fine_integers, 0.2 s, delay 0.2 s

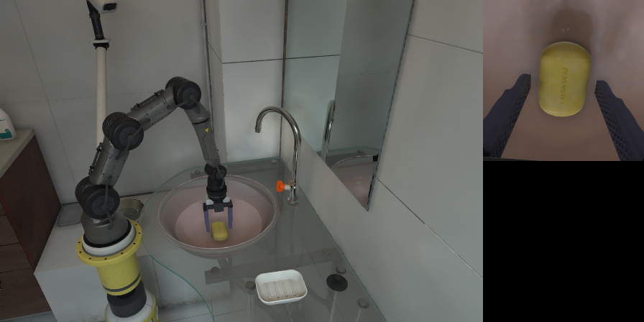R 324 158 716, -1 0 -100, 100 0 -1, 70. Camera 231 -749 1516, 17 85 -50, 98 -21 -2
32409,15792,71631,-22232,-22168,85,7028

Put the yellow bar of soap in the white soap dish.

32369,15767,70819,-22239,-22169,59,7028
